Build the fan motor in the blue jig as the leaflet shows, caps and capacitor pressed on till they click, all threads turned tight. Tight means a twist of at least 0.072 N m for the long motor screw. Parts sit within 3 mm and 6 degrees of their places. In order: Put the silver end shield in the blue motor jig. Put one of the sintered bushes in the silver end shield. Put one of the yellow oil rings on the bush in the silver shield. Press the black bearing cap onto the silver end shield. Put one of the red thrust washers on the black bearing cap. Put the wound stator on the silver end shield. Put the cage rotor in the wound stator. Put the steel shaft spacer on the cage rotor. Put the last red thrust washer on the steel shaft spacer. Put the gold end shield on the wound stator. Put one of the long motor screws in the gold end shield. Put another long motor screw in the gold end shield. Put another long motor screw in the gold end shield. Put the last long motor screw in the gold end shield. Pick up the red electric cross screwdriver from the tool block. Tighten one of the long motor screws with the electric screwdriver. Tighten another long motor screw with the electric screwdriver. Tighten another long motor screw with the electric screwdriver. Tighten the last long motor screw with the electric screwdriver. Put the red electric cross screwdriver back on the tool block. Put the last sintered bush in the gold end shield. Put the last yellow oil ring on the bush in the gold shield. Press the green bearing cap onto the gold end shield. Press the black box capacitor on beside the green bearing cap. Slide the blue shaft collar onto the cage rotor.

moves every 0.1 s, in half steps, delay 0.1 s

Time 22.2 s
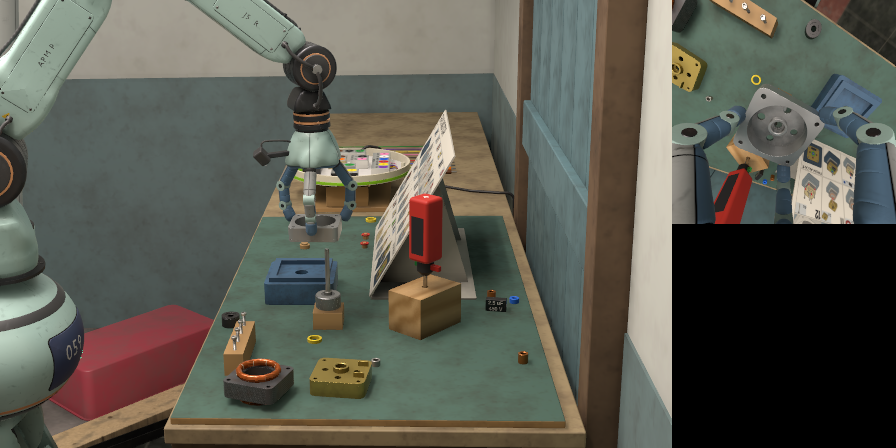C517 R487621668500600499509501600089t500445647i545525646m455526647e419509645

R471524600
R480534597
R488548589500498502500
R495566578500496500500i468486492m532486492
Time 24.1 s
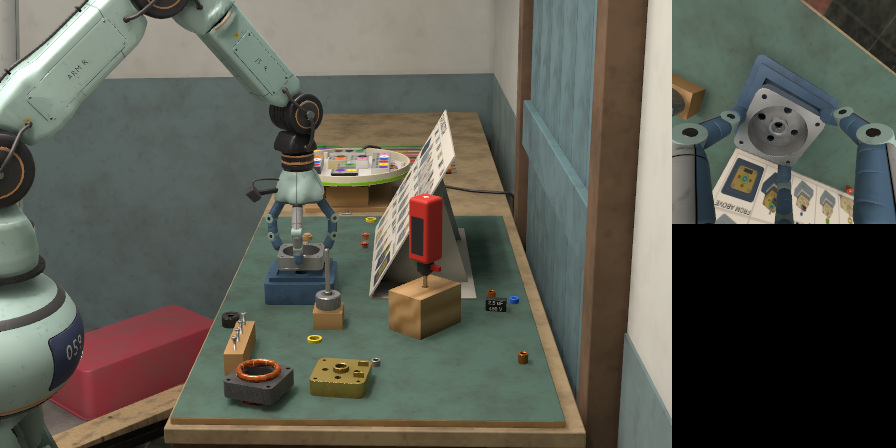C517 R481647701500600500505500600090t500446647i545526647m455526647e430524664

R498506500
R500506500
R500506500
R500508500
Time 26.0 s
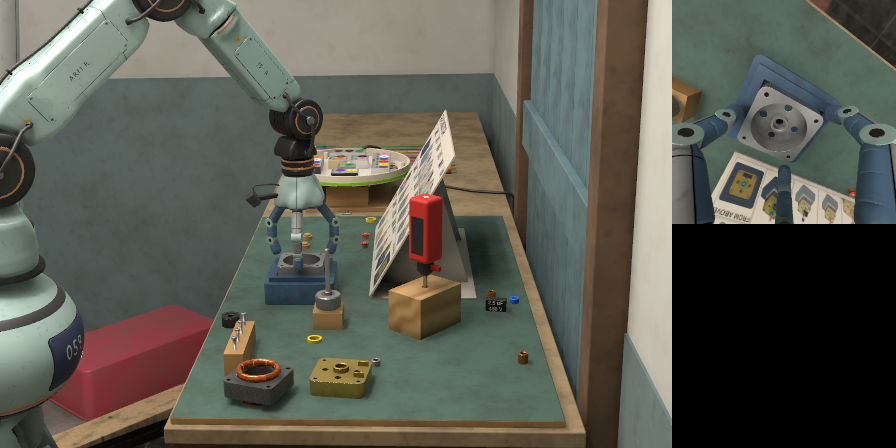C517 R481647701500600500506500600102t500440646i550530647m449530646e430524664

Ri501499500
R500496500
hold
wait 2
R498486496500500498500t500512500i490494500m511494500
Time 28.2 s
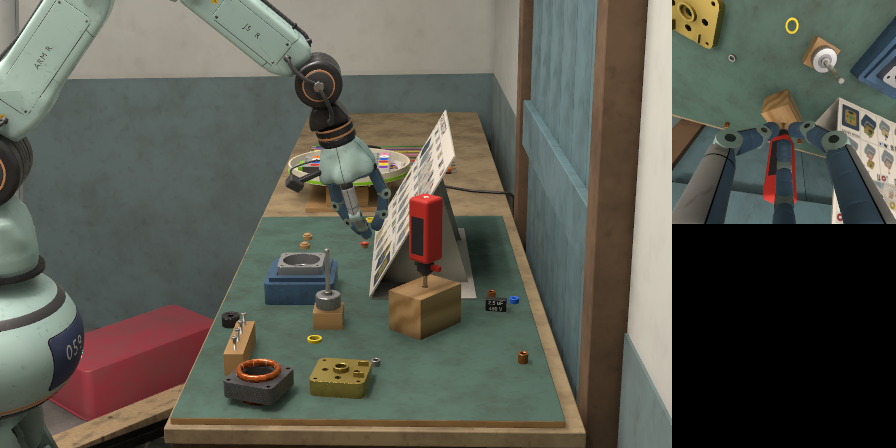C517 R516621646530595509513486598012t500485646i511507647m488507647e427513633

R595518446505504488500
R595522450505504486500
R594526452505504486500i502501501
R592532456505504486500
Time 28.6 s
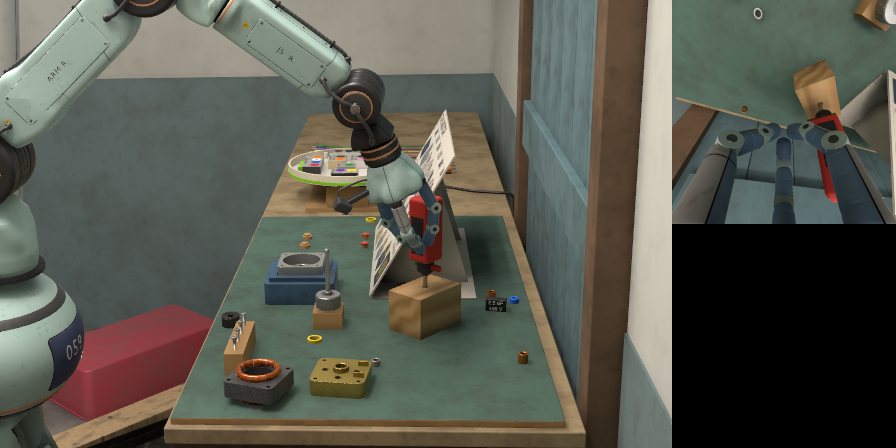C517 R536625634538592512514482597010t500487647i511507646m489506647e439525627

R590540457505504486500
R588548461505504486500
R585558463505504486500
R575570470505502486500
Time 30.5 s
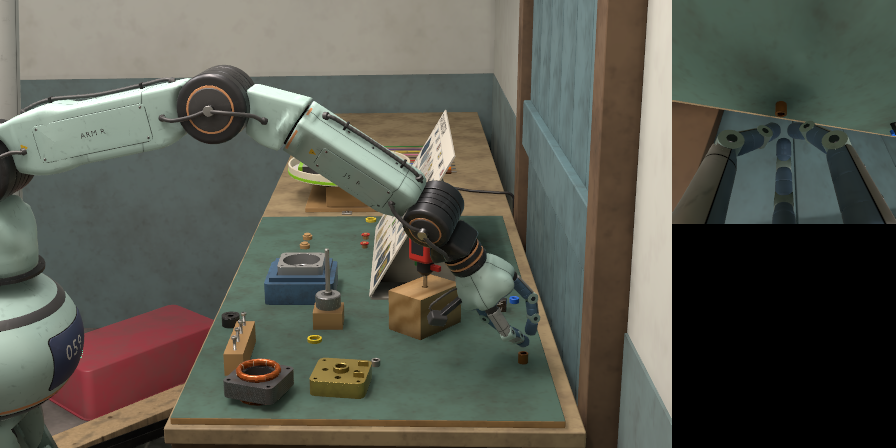C517 R571657620555582516515471594010t500487647i512507647m489506647e459568619

R520532504
R504526500
R492516497498500500500
R482506494498500502500
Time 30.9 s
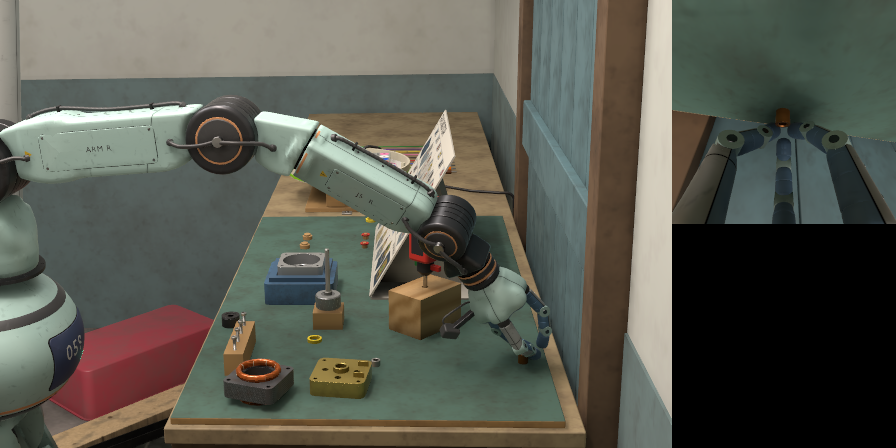C517 R573662620555582516515471595010t500487647i512507647m489506647e460574619

R474504494498500506500
R473500492497500510500
R473500492497500512500
R471500491497500512500
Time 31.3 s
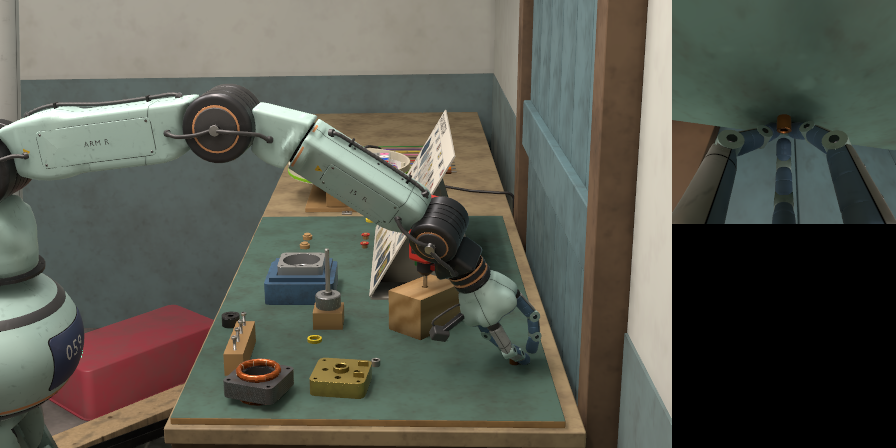C517 R568663619551585515516474595010t500487647i512507647m489506647e460569619

R471498491497500512500
R471500491497500512500
R473500492497500512500
R473500492497500512500
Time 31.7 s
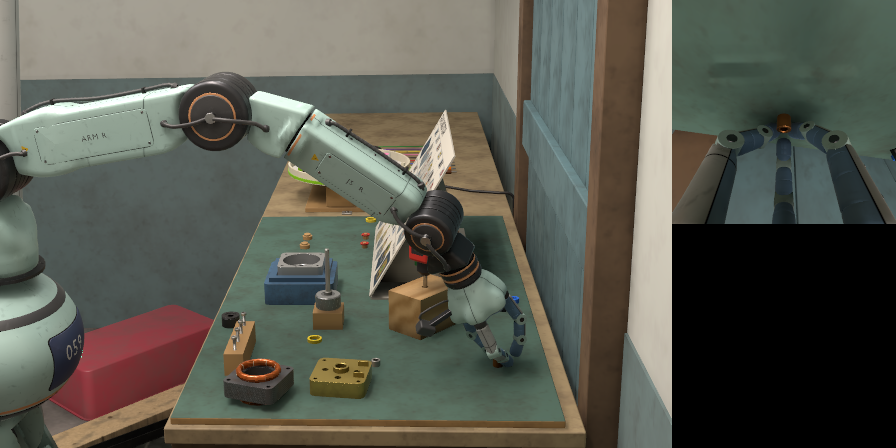C517 R562663617543589513518477596010t500487647i512507647m489506647e459565618

R473500492497500512500
R471500491497500512500
R473500492495500512500
R473500490495500512500
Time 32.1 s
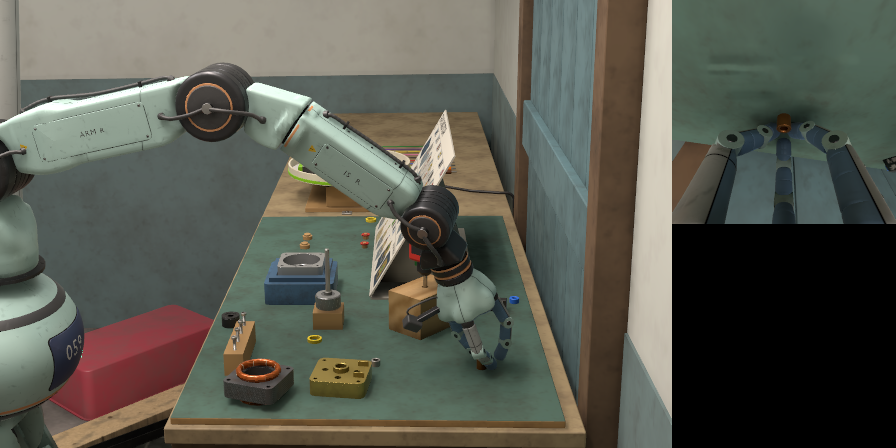C517 R555663615536593510520481596010t500487647i512507647m489506647e458562618

R473500492497500512500
R471500491497500512500
R471500491497500512500
R473500492497500512500
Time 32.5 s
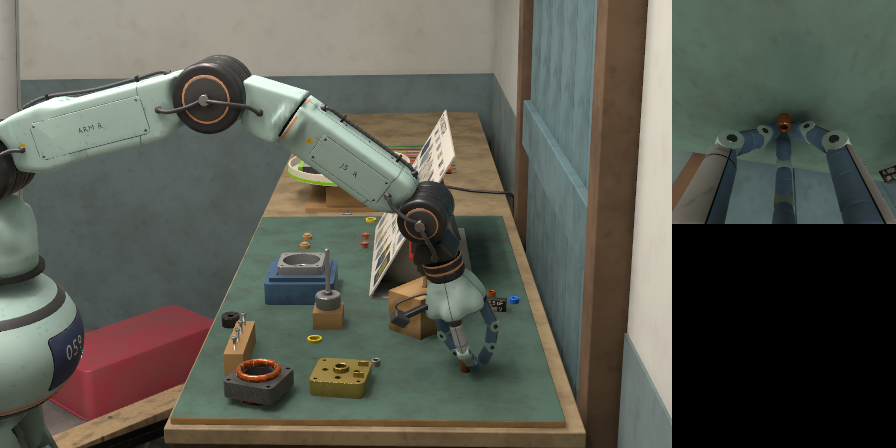C517 R549663613528596508522486597010t500487647i512507647m489506647e457559618

R473500492497500512500
R473500492497500512500
R472500494497500512500
R476500494497500508500
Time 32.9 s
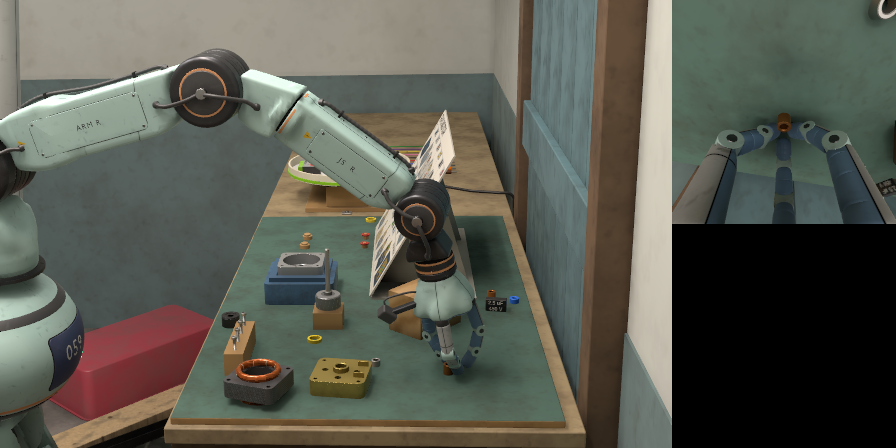C517 R542663611519598506523490597010t500487647i512507647m489506647e456557618

R480500494498500504500
R488490497
R494480499500500502500
R498478500
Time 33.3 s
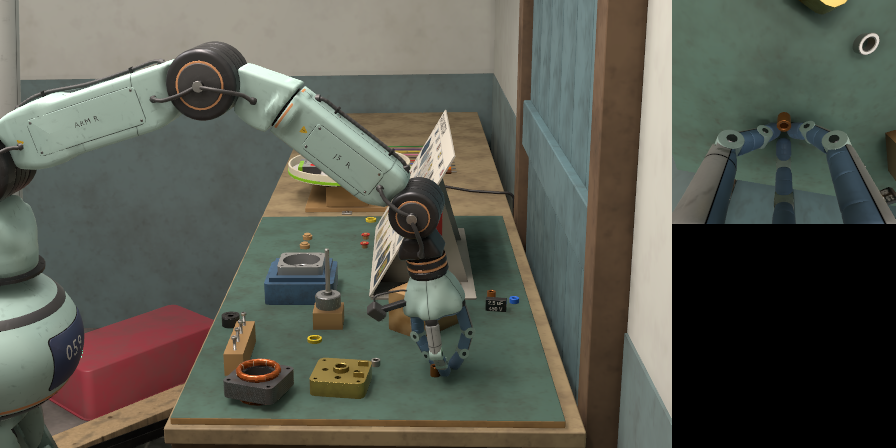C517 R539662610517598504523492597010t500487647i512507647m489506647e455554618

R502480500
R504486500
hold
hold
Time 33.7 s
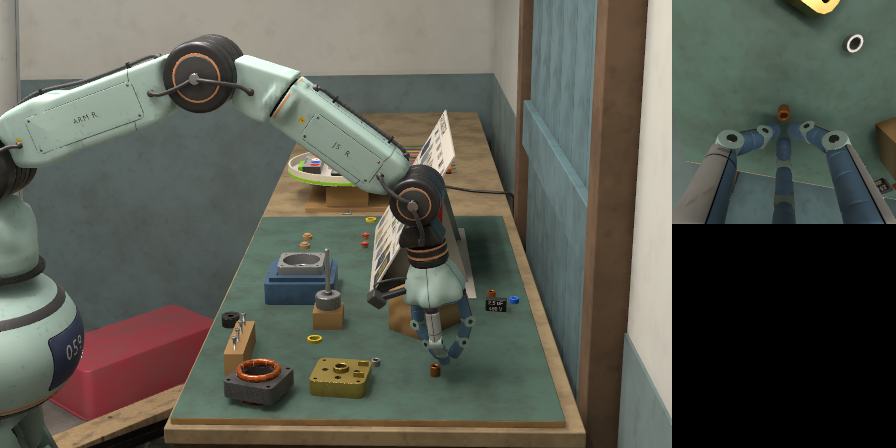C517 R539658610516599504523492597010t500487647i512507647m489506647e455552618

hold
R494496499499504506500t500490500i508505500m491506500
R488490497499510512500
R484484497497516516500m492505500
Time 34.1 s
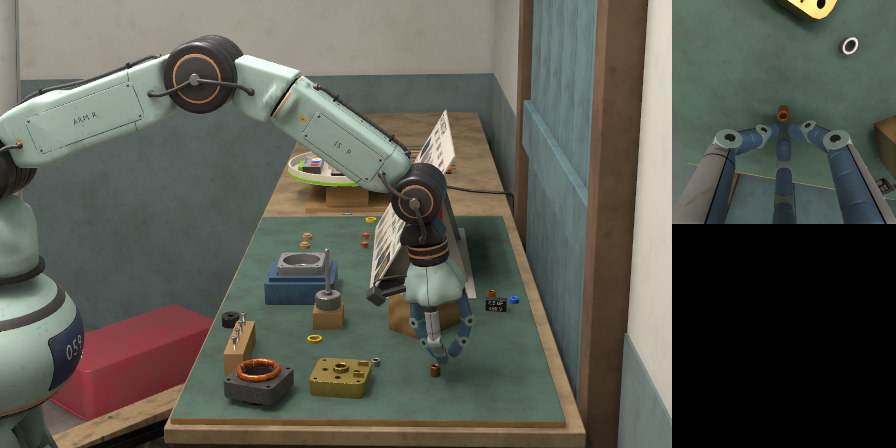C517 R538657610512599504527493596022t500480647i516510646m484509647e455553618

R482480496496518520500i504502500
R486484497497516516500
R490492497497510510500
R494496498499504506500
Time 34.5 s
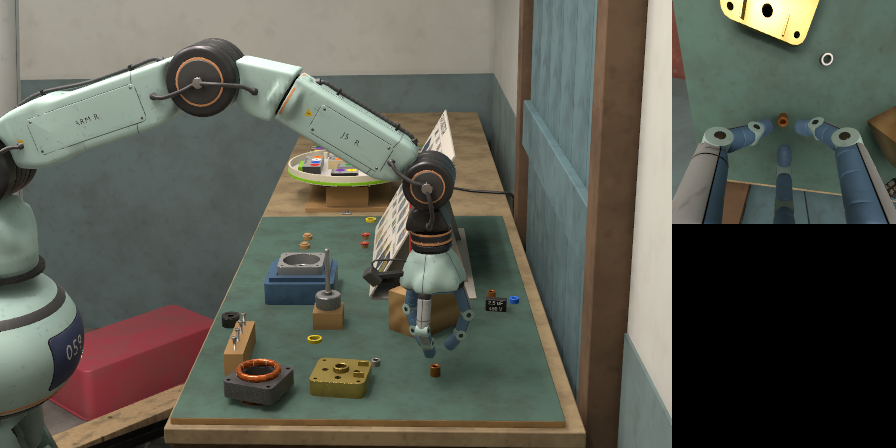C517 R534654609501600500538499593030t500477647i520512646m480512647e455554619

R498498498500502502500
hold
hold
hold
R502512500
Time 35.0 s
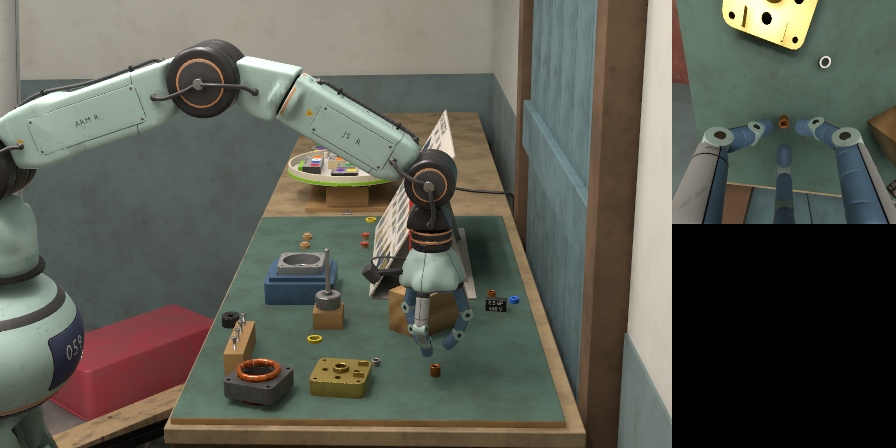C517 R534654609501600500538500592030t500477647i520512646m480512647e455554619

R504522500
R504534500500500502500
R504538500
R504532500
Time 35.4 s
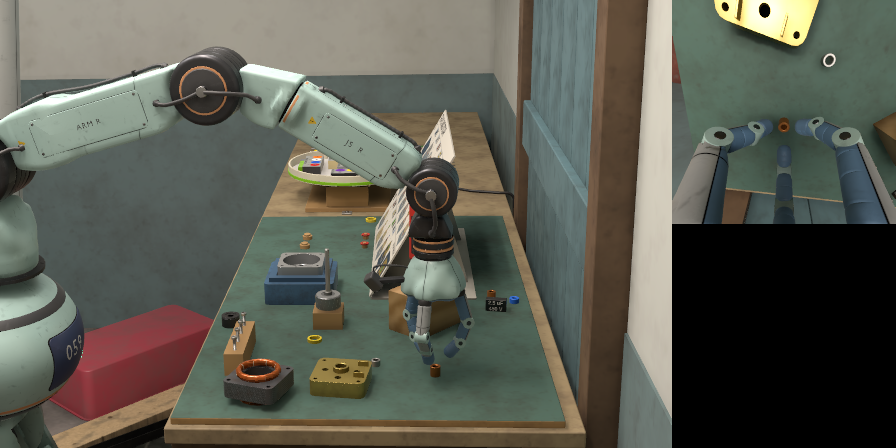C517 R535659609500600500538500592030t500477647i520512646m480512647e457560618

R502518500
R500508500
hold
hold
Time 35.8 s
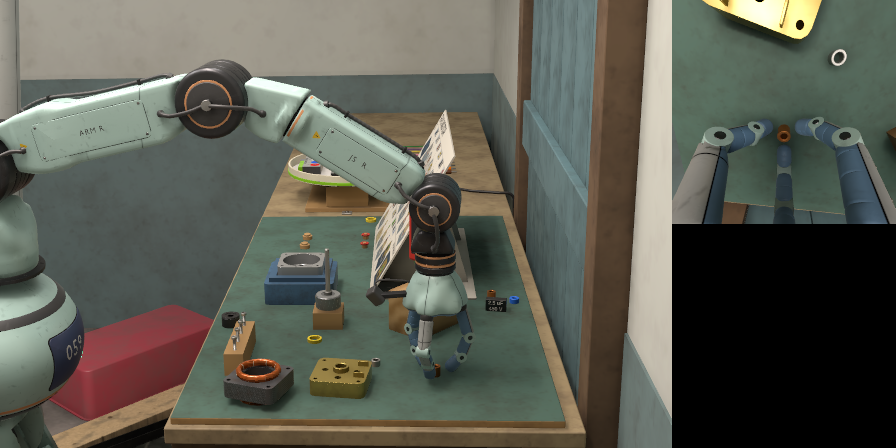C517 R535663609500600500538500592030t500477647i520512646m480512647e458562618

hold
Rt500505500i496498500m505497500
hold
Rt500505500i496498500
Rt500505500i496497500m505497500
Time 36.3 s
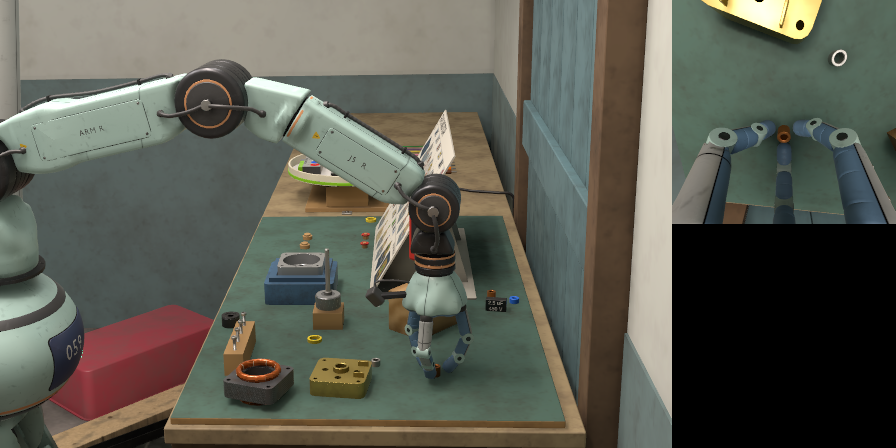C517 R535663609500600500538500592022t500481647i517510647m484509647e458562618

Rt500505500i496497500m505497500
Rt500505500i496497500m505497500
Rt500505500i495498500m505497500
Rt500501500i499500500m502499499
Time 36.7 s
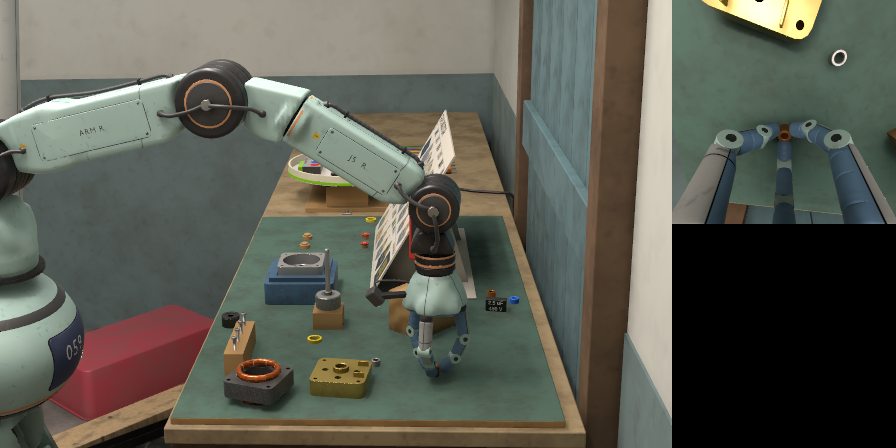C517 R535663609500600500538500592013t500486647i513507647m488507648e458562618

Rt500503498i495497497m506496496
Rt500506496i491495494m510494494
Rt500509495i488493493m512493493
Ri489494494
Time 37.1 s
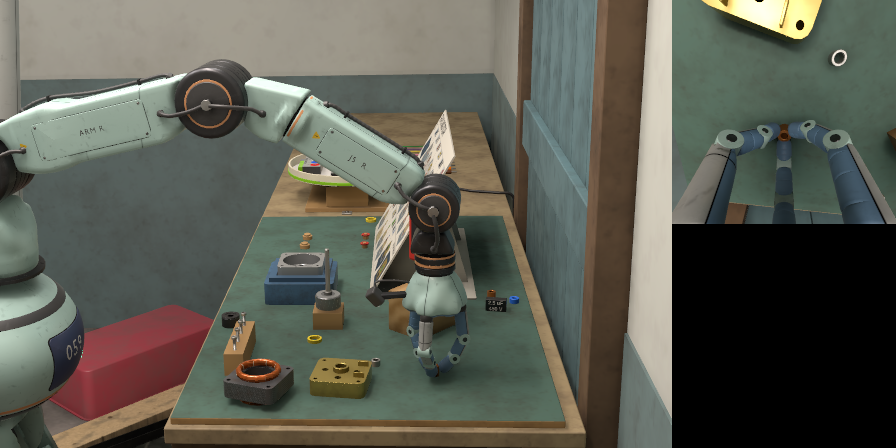C517 R535663609500600500538500592010t500487646i512507646m489506647e458562618

R500490502
R498474504
R488454521
R472440546
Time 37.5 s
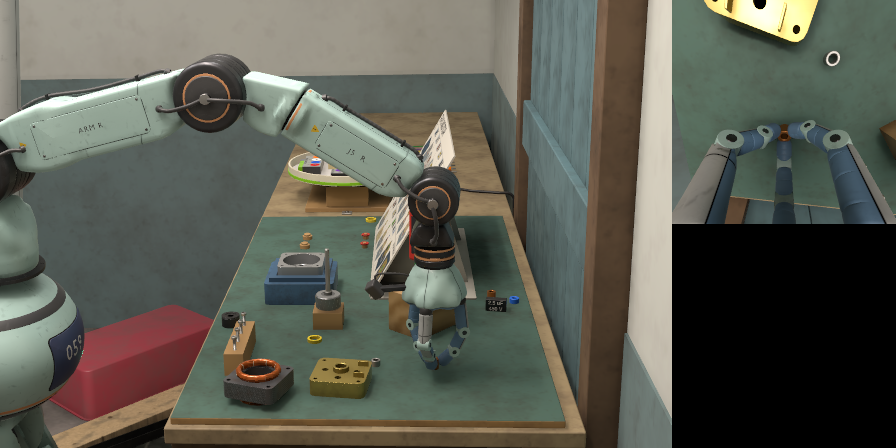C517 R534658611500600500538500592010t500487646i512507646m489506647e456557619

R460432569
R451438580
R449446586
R448452588
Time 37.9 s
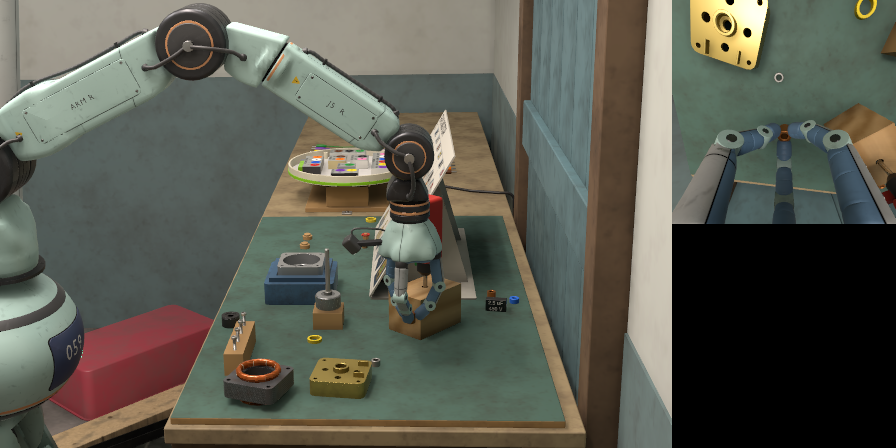C517 R524644627500600500538500592010t500487646i512507646m489506647e448538628

R446458590
R446462592
R446464594
R444468596
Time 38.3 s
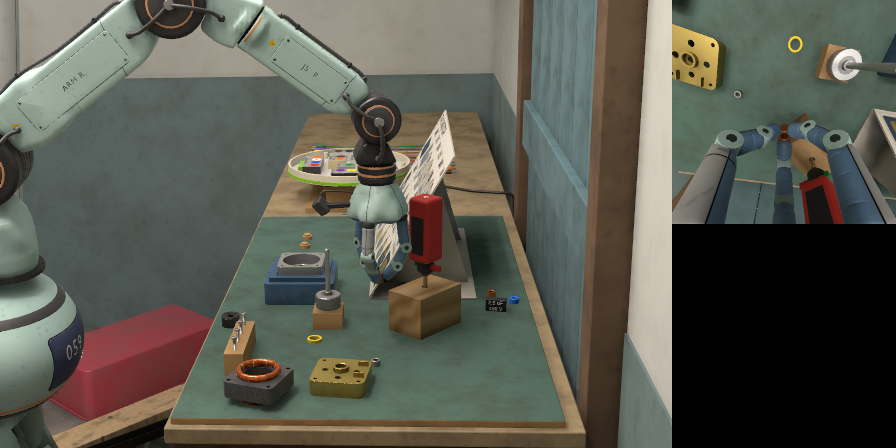C517 R512636647500600500538500592010t500487646i512507646m489506647e439526637

R444472596
R444476596
R444482596
R444488598
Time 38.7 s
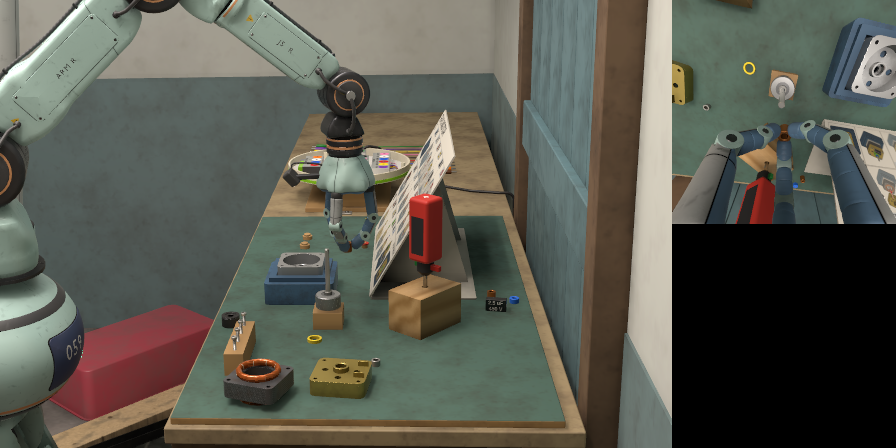C517 R500630668500600500538500592010t500487646i512507646m489506647e431519646

R444496598
R444504596
R444520592
R448540588
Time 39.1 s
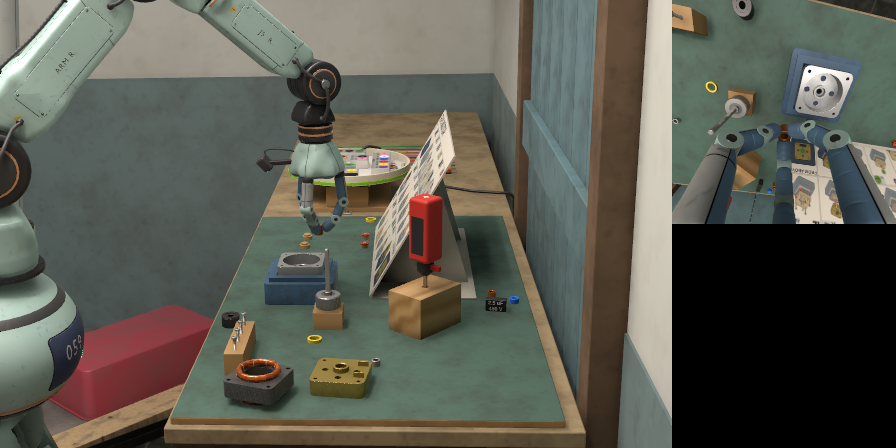C517 R487631689500600499538501592010t500487646i512507646m489506647e426517655

R462558569
R477566540
R489560517
R496542506
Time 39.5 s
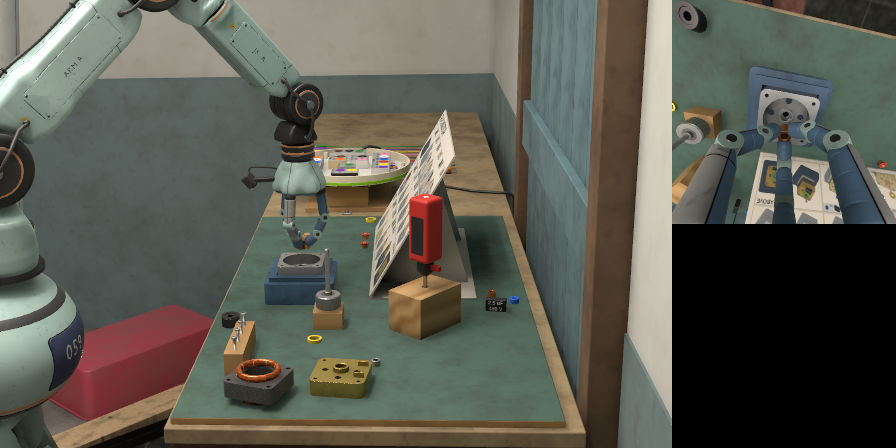C517 R481644699500600499538501592010t500487646i512507646m489506647e429522663

R500524500
hold
hold
hold
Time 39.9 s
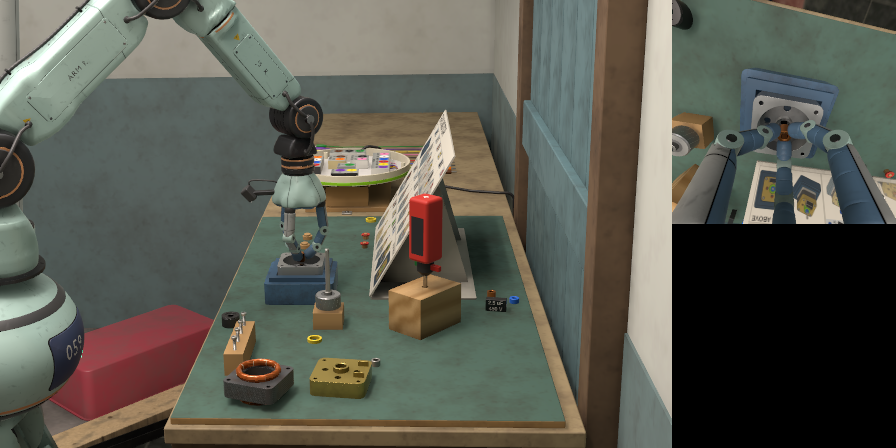C517 R481648699500600500538500592010t500487646i512507646m489506647e430524664

R500500500
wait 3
R500504500
R502506500i490494495m510493494
R502506500
R502506500
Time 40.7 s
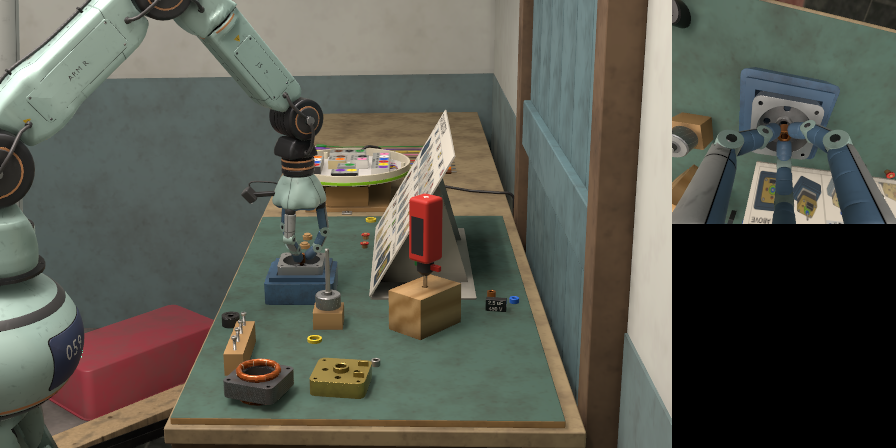C517 R481648699500600500538500592010t500487646i512506646m489506647e430525664

R500508500
R500510500
R500510500
R500506500
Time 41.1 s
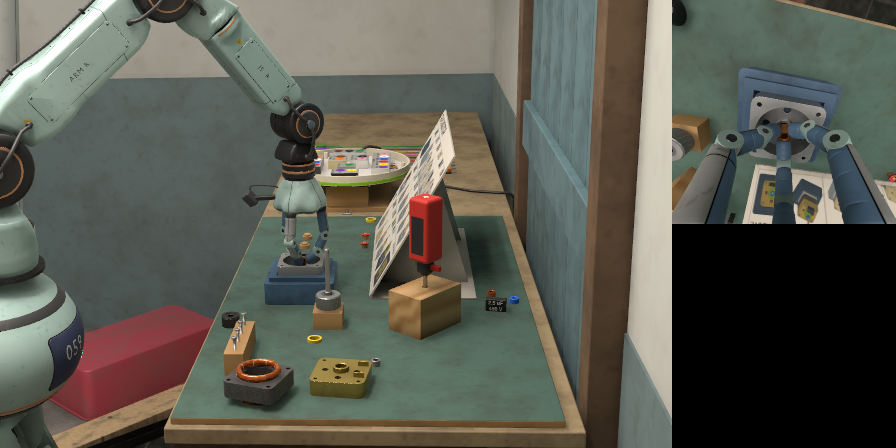C517 R481650699500600500538500592010t500487646i512506646m489506647e431526664

hold
R500500500
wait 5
Rt500505498i494497497m506496497
Rt500501500i499500500m501500500
Rt500498500i502501500m498501500
Rt500496500i503502500m497502500
Ri503502500m497502500
Rt500497500
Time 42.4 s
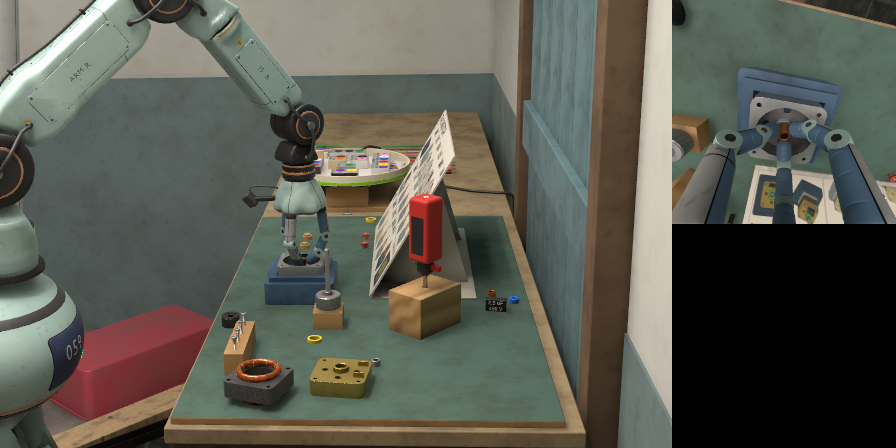C517 R481650699500600500538500592016t500484646i515508646m487508647e431526664

Rm497502500
hold
R500496500t500499500
R500488500
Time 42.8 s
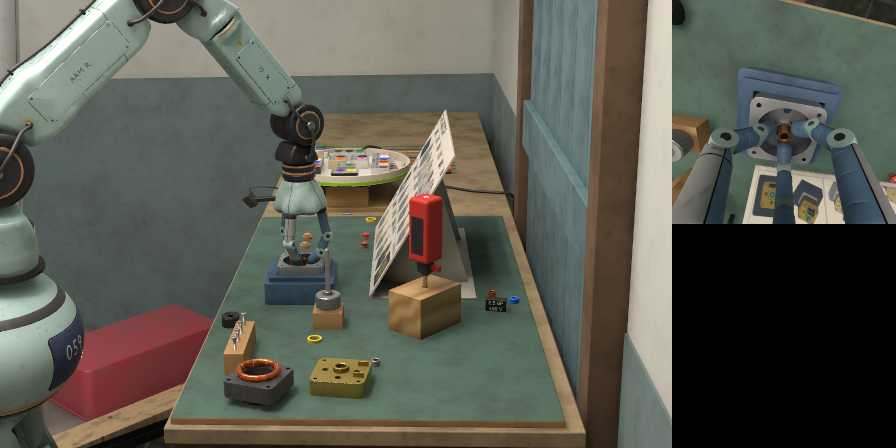C517 R481650699500600500538500592021t500482646i516509647m484509647e431526664

R498484500
R498484502
R498490502
R500494500
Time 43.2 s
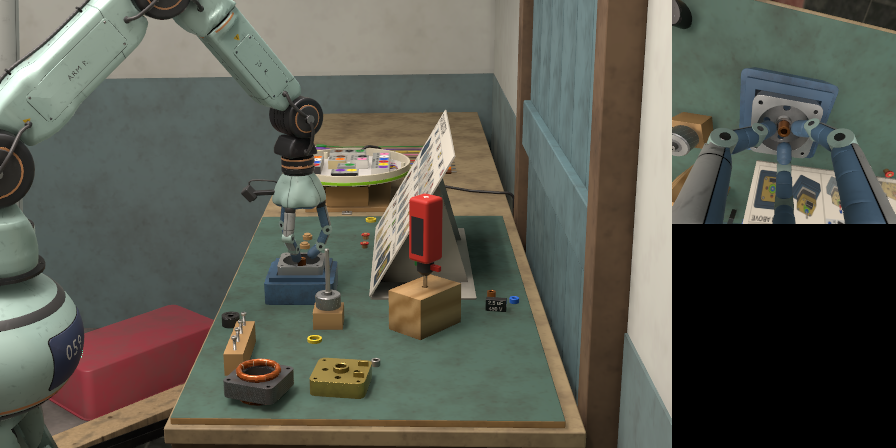C517 R481647699500600500538500592022t500481646i516509647m484510647e430524664

R500498500
hold
hold
Rt500505500i495498500m505497500
hold
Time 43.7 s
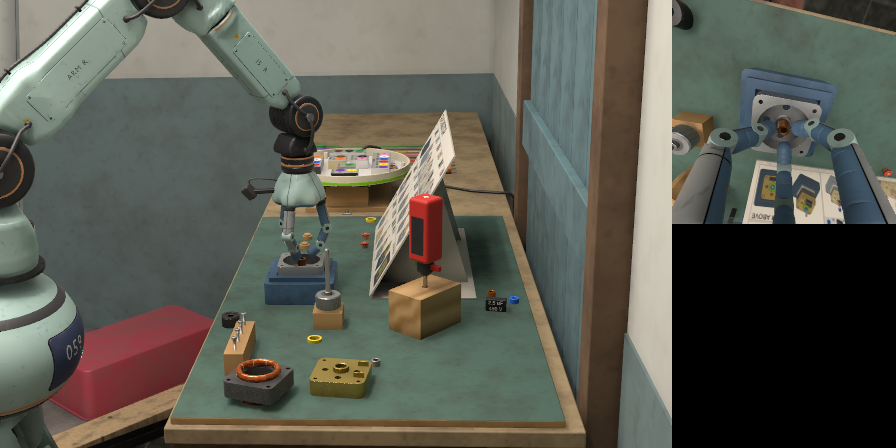C517 R481647699500600500538500592020t500482646i516509647m484509647e430524664

Rt500505500i495498500
Rt500505500i495497500m505497500
Rt500505500i495497500m505497500
Rt500505500i495497500m505497500
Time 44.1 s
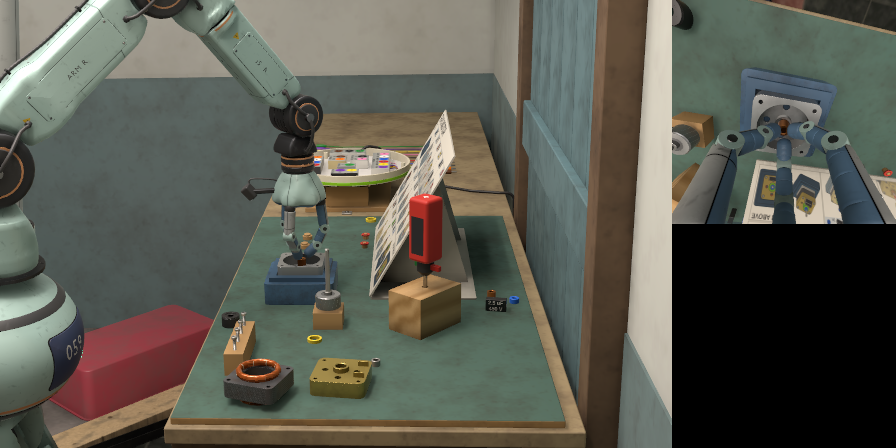C517 R481647699500600500538500592007t500489647i510506647m490506647e430524664

Rt500505500i495497499m505497499
Rt500505500i495497499m505497499
R500504500t500501500i498498499m503498499
R500508500t500504498i494496497m506496497
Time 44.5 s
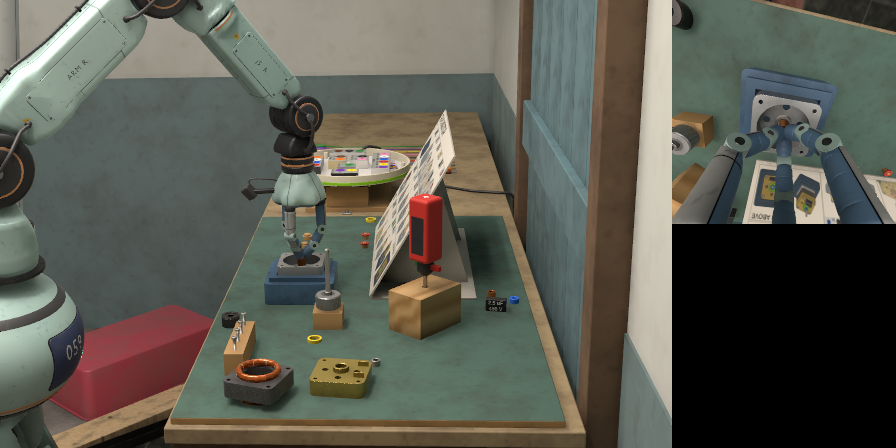C517 R481647699500600500538500592000t500492647i507504647m493504648e430524664

R500514500t500505497m507496496
R498518500500500500500i493496497
R498520498t500506497i491495495m508495495
R498522498t500507496i490494494m510494494
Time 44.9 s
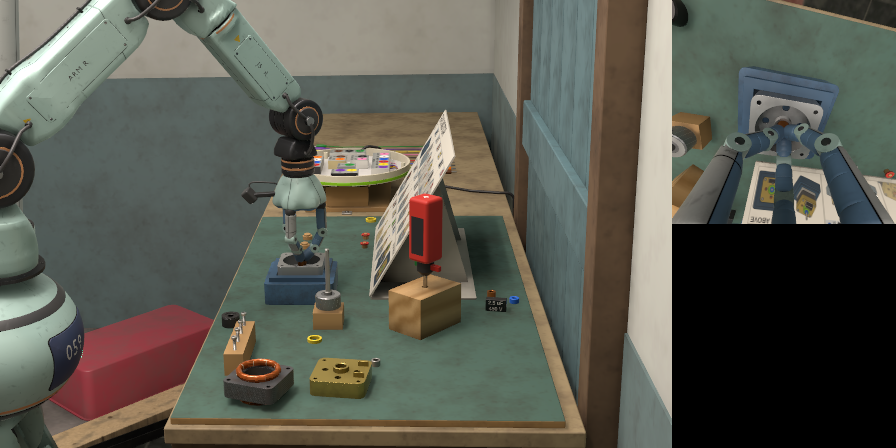C517 R481649700501600500538500592000t500493647i506504647m494504647e430525664

R498528500t500508496i489493493m511494494
R498530500t500509496i488493493m512493494
R498534498t500510495i486493492m513493493
Rt500511495i485492491m514492492
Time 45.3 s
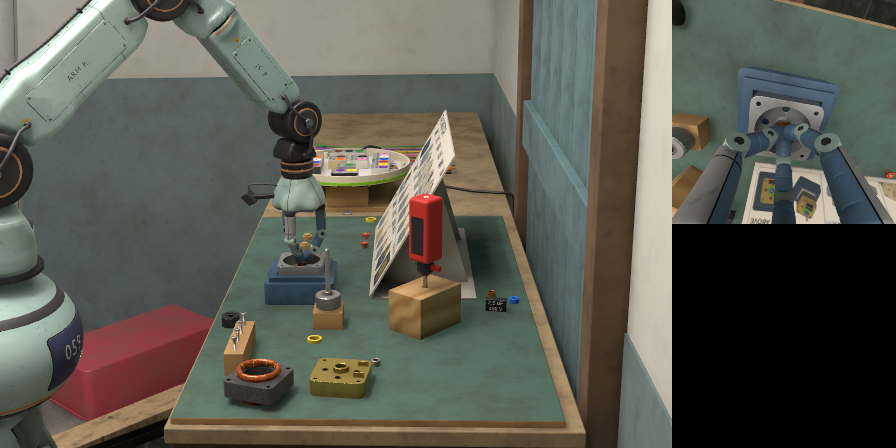C517 R481649699501600501538499592000t500493646i507503647m494503646e431525664

Rt500512494i484491490m515492491
Ri483491489m516491490
Rt500513493i482490488m516490490
R502528500t500512494i484491490m514492492
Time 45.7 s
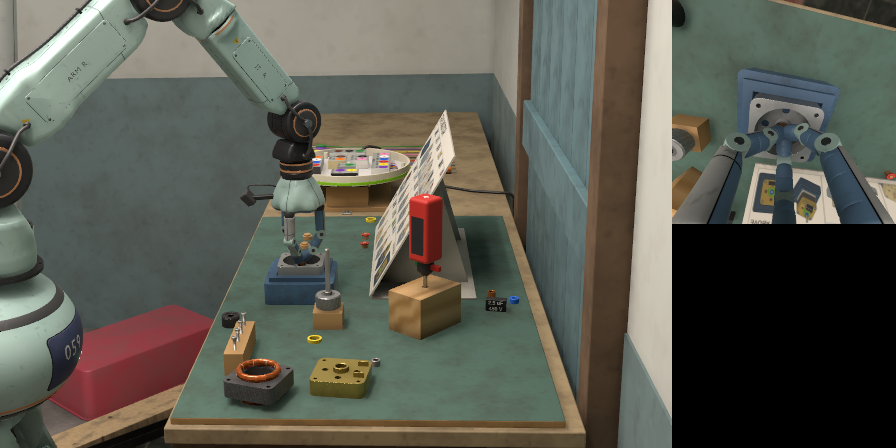C517 R481649699501600501538499592000t500493646i507503647m495503645e431525664

R502518500t500503497i493497495m504497497
R502506500t500492499i505504498m492504500
R502490498t500488500i510507500m487507501
R500478498t500489501i510507501m488507502
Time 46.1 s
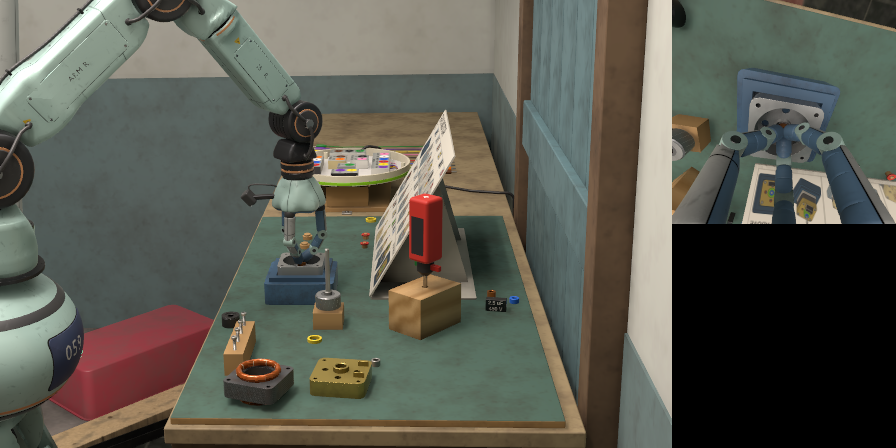C517 R481649699500600500538500592008t500487646i510505645m490505645e430525664

R498478500
R500486500
hold
R500500500
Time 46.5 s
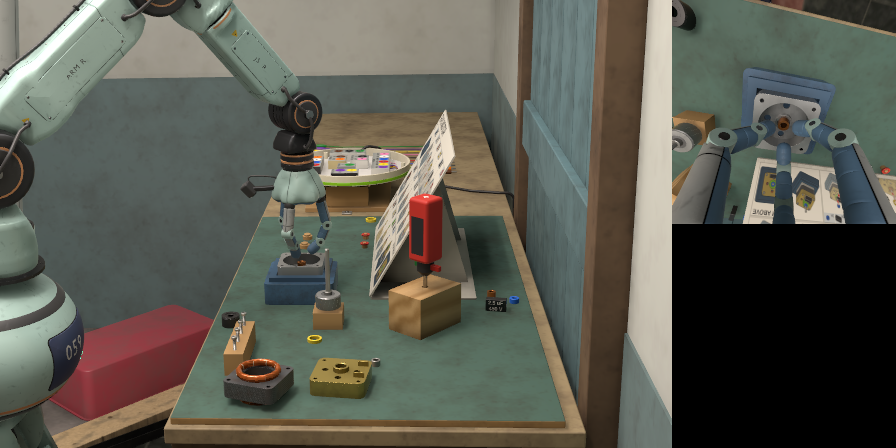C517 R481645699500600500538500592024t500480647i517510647m483510647e429523663

hold
hold
R500500500
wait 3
Rt500492502i506504502m493504502
Rt500473506i523513505m477514506
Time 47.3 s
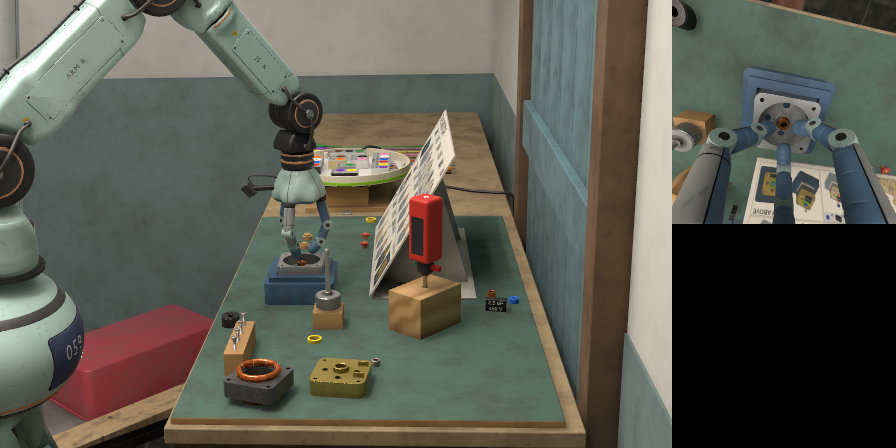C517 R481645699500600500538500592026t500479647i518511647m482510647e429523663

Rt500453504i541524504m459524504
Rt500451499i546526498m454527498
Rt500463494i535520494m466520494
hold
